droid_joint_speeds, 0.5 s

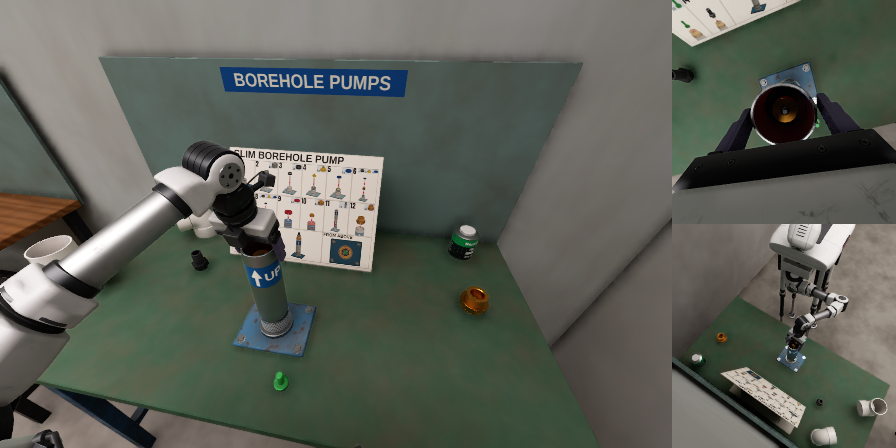R joints -89 97 67 115 79 92 -19, 650 205 278, 27 -4 -96, -17 -98 -1, 87. Torso joints 686. Base. Head 5 36. Camera 257 8 647, 81 7 -59, 9 -100 0

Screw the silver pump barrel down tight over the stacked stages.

[0.21, 0.27, 0.21, -0.29, -0.26, 0.23, 0.05, 0.21, -0.002, 0.000, 0.000, 0.000, 0.00, 0.00]
